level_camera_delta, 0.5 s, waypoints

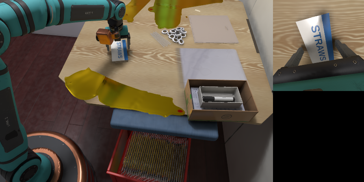R -104 726 830, 0 100 0, 99 0 13, 100. Camera 1508, -1 81 59, 100 1 0

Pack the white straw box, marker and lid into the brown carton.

R501516495500500500500
